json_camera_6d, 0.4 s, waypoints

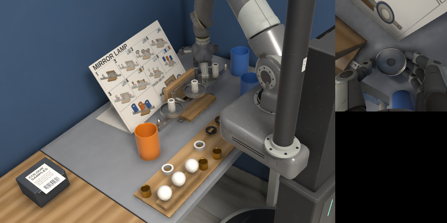R 161 -155 1661, 9 77 63, -1 -63 77, 83, tips 0 -54 176, 30 43 178, 0 52 178, -30 44 178. Base. Camera 948, -9 -78 -62
{"arm": {"position": [0.161, -0.155, 1.661], "rotation": [-0.996, 0.074, 0.047, -0.010, -0.633, 0.774], "gripper": 0.083, "thumb": [0.000, -0.054, 0.176], "index": [0.030, 0.043, 0.178], "middle": [0.000, 0.052, 0.178], "ring": [-0.030, 0.044, 0.178]}, "base": [0.000, 0.000, 0.000]}

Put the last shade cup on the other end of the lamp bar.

{"arm": {"position": [0.157, -0.197, 1.628], "rotation": [-0.996, 0.073, 0.047, -0.010, -0.636, 0.772], "gripper": 0.067, "thumb": [0.000, -0.038, 0.174], "index": [0.030, 0.037, 0.177], "middle": [0.000, 0.037, 0.177], "ring": [-0.030, 0.037, 0.177]}, "base": [0.000, 0.000, 0.000]}
